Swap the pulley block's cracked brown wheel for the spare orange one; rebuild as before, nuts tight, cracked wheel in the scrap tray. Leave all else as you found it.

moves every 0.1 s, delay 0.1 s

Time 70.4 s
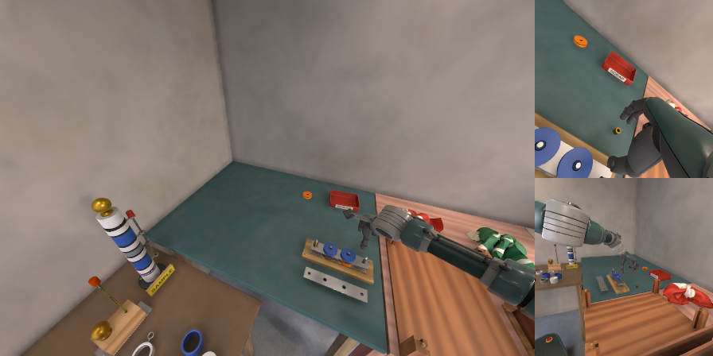C534 R588642354500600500540500592063t515508624i524586625m506586625r490540565l479539559e618578259

R470503478
R476513483
R483524488
R491527493
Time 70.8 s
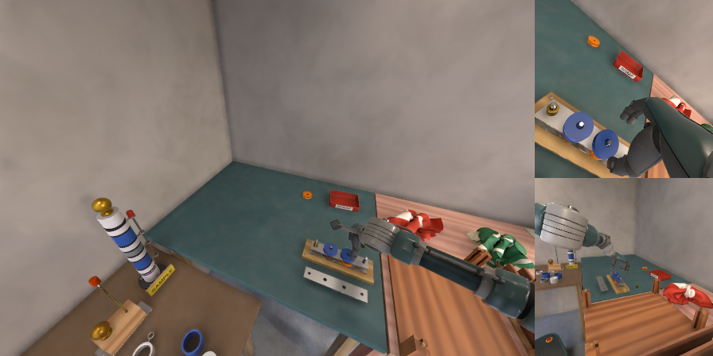C534 R577646346500600500540500592064t515507624i524586625m506586625r490540566l479540560e618580259

R497522497
R499512499
hold
hold
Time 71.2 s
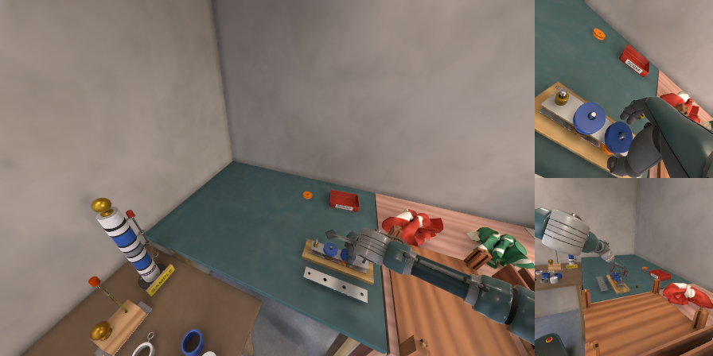C534 R576654345500600500540500592064t515507624i524586625m506587625r490540566l479540560e617583260

R499499499
Rt500504500i500496500m500497500
Rt500506500i500494500m500495500
R499498499501501500500t500506500i500494500
Rt500505500i500494500m500495500
R499500499t500504500i500495500m500495500
